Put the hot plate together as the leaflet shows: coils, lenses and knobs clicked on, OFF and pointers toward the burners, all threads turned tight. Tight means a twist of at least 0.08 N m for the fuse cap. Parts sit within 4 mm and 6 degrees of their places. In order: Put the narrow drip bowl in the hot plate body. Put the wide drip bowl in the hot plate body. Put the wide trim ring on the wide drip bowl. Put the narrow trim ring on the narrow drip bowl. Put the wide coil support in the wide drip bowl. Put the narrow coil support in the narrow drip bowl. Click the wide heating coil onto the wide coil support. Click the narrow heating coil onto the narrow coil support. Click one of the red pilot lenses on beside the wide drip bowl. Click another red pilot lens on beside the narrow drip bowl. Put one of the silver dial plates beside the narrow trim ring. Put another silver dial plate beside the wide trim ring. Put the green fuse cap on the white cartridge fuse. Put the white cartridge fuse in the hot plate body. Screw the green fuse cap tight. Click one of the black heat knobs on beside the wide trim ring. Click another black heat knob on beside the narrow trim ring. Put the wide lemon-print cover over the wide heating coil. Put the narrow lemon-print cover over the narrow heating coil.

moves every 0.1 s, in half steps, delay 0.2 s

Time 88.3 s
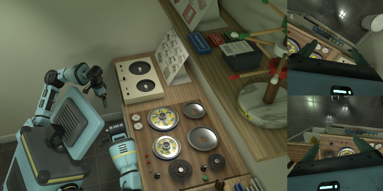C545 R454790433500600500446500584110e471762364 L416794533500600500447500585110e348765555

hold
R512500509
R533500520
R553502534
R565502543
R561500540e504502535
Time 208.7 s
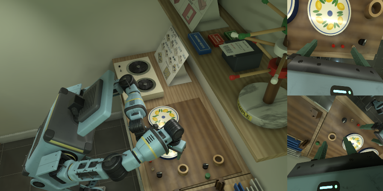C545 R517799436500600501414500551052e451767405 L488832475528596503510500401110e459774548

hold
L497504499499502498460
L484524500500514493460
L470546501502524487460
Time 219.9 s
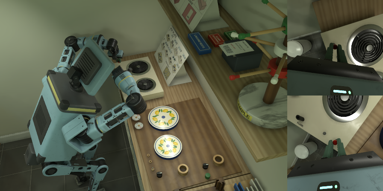C545 R451829594517594529586500449014e471774508 L428829676509594532596500473013e348781672

R501514497 L502514499
R501526497 L502526496
R501522497 L501522497
hold
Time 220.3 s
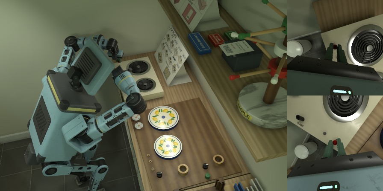C545 R451831594517594529586500449014e472776508 L428831676509594532596500473013e348782673

L500500500
hold
hold
hold
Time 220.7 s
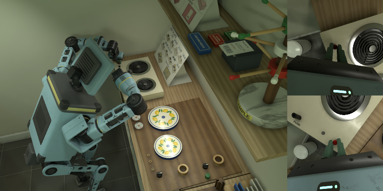C545 R451832594517594529586500449014e472776508 L428832675509594532596500473013e348782673

hold
R500510500 L499506498502500499500
R499518498 L501512497
R499520498 L499514498503498501500
R500514500 L500510500
R500508500 L500506500500500500500
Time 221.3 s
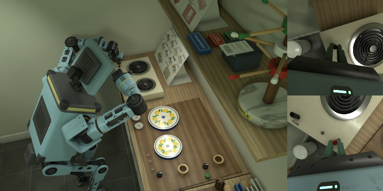C545 R451835594517594529586500449014e473778508 L428834675510594533596499473013e349783673

hold
hold
hold
hold
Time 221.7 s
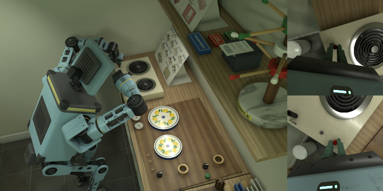C545 R451836594517594529586500449014e473778509 L428835675509594533596500474013e349783673

R500500500500500500510 L500502500
L498506501497500499500
L497510499
R500498500 L500508500
R500488500
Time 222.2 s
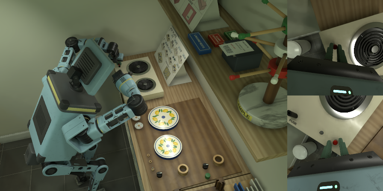C545 R451836594517594529586500449024e473778509 L428836675510594532596499474013e348784673

R503480498 L500502500
R517486497
R530496496 L500500500
R524506497
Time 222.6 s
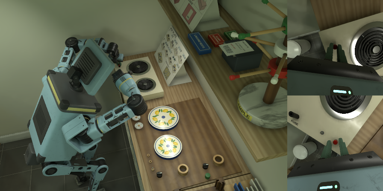C545 R451834593517594529586500449024e473777507 L428837675510594532596499474013e348784673

R509512499
R499522498
R498530497
R497538495
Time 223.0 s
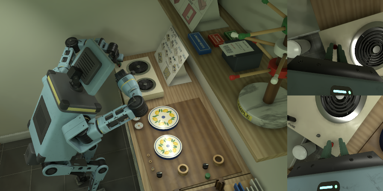C545 R455835593517594529586500449024e474779506 L428837675510594532596499474013e348784673

R496544493
R496546493
R497544495
R498526497
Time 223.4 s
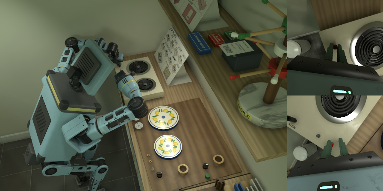C545 R455835593518593533586501449024e474780505 L428837675510594533596499474013e348784673

R497508499e493488511
R498498501e493488511
R496490500e493488509
R482488501e493490511
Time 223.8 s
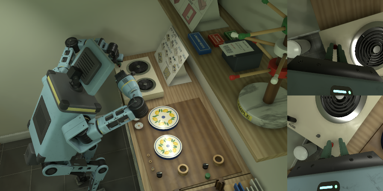C545 R455835593517594530586501449024e474778506 L428837675510594532596499474013e348784673

R470496504
R477514504
R492526502
R500522500
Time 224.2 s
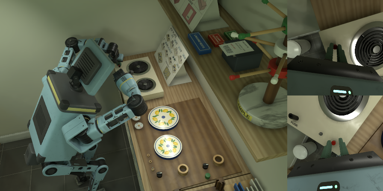C545 R451834594517594529586500449024e473777508 L428837675510594532596499474013e348784673

hold
hold
hold
R500500500500500500476 L500500500500500500511
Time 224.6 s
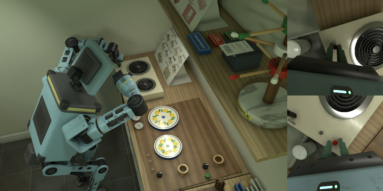C545 R451837594517594529586500449024e473779509 L428837675510594532596499474013e348784673

hold
hold
hold
hold
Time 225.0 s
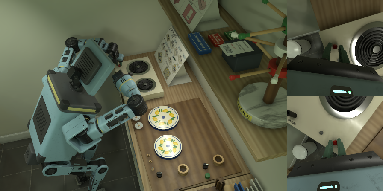C545 R451837594517594529586500449014e473779509 L428837675510594532596499474024e348784673

hold
L500494500
R500496500 L500484500
L493484504
L480492514
L477502516
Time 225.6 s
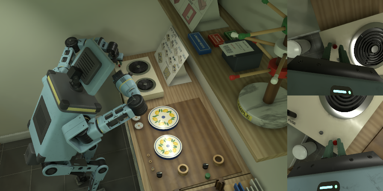C545 R451837594517594529586500450014e473779509 L428834675510594532596499474024e347783673

L487508510
L495518503
L496528500
L494538501
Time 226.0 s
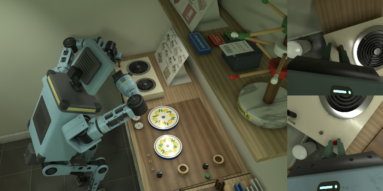C545 R451837594517594529586500449014e473779509 L425835678510594532596499474024e344785674

L494546501e501510502
L492550502e503506501
hold
L494538501
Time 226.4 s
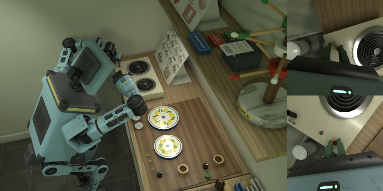C545 R451837594517594530586500449014e473779509 L425836678514593534596496474024e342785674

L498518501
L500504500
L500494500
L508490493
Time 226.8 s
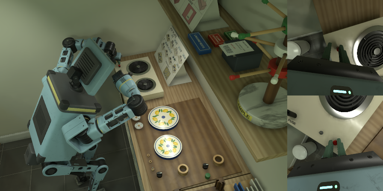C545 R451837594517594529586500449014e473779509 L425836678511594532596498474024e343784674

L520490483
L522504482
L513522490
L502526499
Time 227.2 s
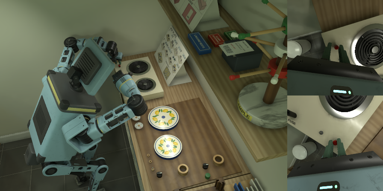C545 R451837594517594529586500449014e473779509 L428835675510594532596499474024e348783673

hold
L500502500
hold
hold
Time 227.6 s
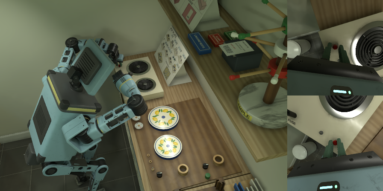C545 R451837594517594529586500449014e473779509 L428838675510594532596499474024e348784673

L500500500500500500476
hold
hold
hold
hold
